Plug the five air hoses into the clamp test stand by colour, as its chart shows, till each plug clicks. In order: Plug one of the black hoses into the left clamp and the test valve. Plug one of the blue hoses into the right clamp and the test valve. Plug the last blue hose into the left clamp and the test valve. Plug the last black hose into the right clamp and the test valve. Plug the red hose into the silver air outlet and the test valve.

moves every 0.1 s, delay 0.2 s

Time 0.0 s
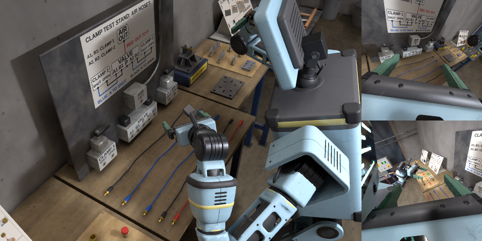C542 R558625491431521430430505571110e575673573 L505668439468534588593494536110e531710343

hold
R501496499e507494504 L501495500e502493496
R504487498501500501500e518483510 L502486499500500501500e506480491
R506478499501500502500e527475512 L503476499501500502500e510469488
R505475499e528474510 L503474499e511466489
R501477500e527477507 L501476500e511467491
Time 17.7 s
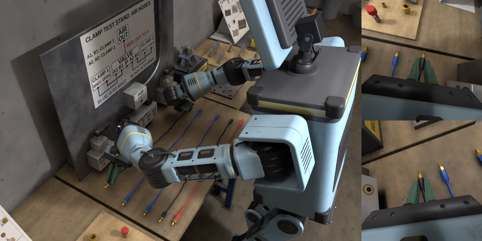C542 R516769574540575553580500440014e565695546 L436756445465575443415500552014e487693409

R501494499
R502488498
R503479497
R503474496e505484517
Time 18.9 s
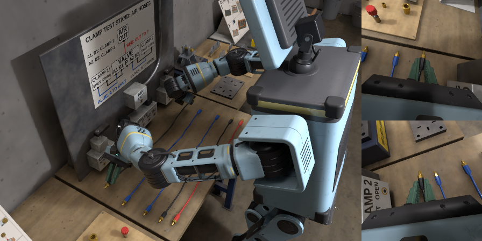C542 R518756573540575553580500440014e568688554 L436756445465575443415500552014e487693409

R508498493500496500500 L511498495500504500500e496497484
R516496487500493500500 L521496490500507500500e495496473
R523494481500489500500 L530493487500511500500
R527492476500486500500e519490522 L538492483500514500500
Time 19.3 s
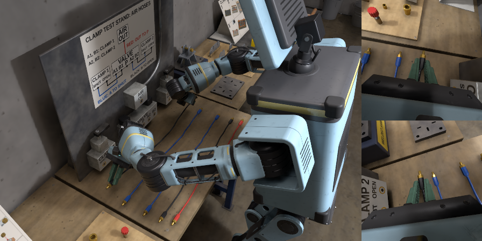C542 R520756571537575555582500443014e569688557 L439756443463574445417500556014e486692406

R528492473500484500500e512480518 L541492482500515500500
R521490472499483499500e502474511 L536490486500516500500
R512489472499483499500e494473503 L528488492499517500500
R500489472499483499500e489480497 L518488499499517499500
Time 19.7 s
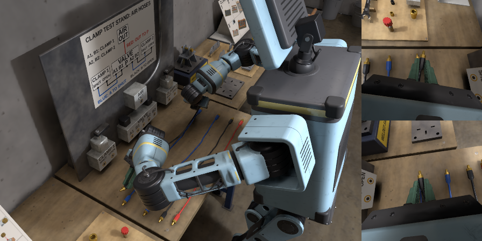C542 R531752560524575562593501463014e577683566 L455752437451574455431499572014e485691389

R489487473500482500500e487486493 L509487505500517499500
R483486473500482500500 L505486508500517500500
R481485474500482500500 L503486509500517500500
R480485473500482500500 L502486509500517500500
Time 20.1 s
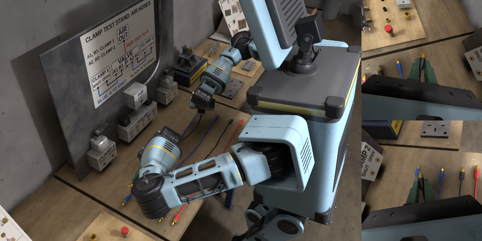C542 R530747548507575566599500489014e573675565 L462747437442575468452500588014e485688380

R480486473500481500500 L503486509501517500500
R479487473499481500500 L503486510501517500500
R479489474499482500500 L502489511500517500500
R476493475500482501500 L500494513500517500500
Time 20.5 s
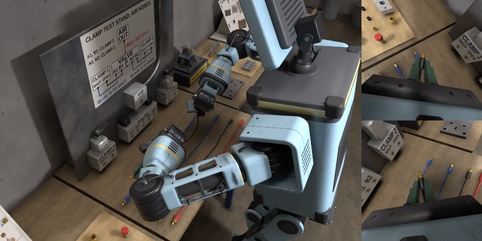C542 R521741536489575566599500517014e567670560 L463741441435574484476500597014e485683376

R473499476500481501500 L498499515500517500500
R469505476500481500500 L495504517501518500500
R467508478500482500500 L493508519501519500500e500495496
R466511479499482501500 L492511520501519500500
